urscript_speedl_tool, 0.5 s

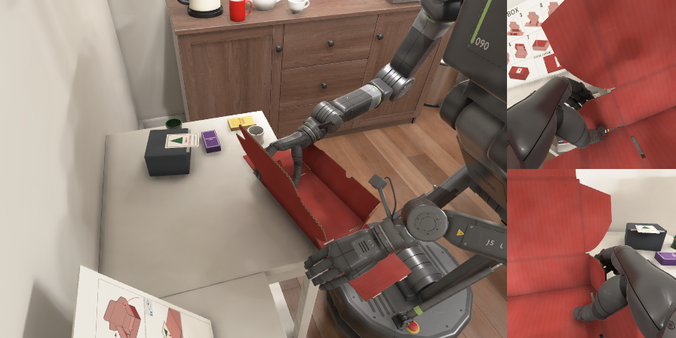R 65 632 648, -23 69 -69, -94 -33 -2, 80, tips 16 0 125, 21 95 125, 4 95 125, -13 95 122, -28 96 106. L 144 641 398, -39 90 17, 83 26 49, 43, tips 16 -19 124, 21 -77 125, 4 -78 125, -12 -78 121, -28 -80 109. Base. Camera 1444, 0 68 73, 100 0 0

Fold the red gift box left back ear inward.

speedl(in_tool([0.001, 0.000, 0.000, 0.00, 0.00, 0.00]), a=5) # right
rq_move(48) # right
set_thumb([0.000, -0.002, 0.000]) # right
set_index([0.000, 0.000, 0.000]) # right
set_middle([0.000, 0.000, 0.000]) # right
set_ring([0.000, 0.000, 0.000]) # right
set_little([0.000, 0.000, 0.000]) # right
speedl(in_tool([-0.005, 0.041, -0.037, -0.46, 0.08, 0.33]), a=5) # left
rq_move(136) # left
set_thumb([0.001, -0.006, -0.001]) # left
set_index([0.000, 0.002, 0.000]) # left
set_middle([0.000, 0.003, 0.000]) # left
set_ring([0.000, 0.002, 0.000]) # left
set_little([0.000, 0.002, 0.000]) # left
set_base([0.000, 0.000, 0.000])
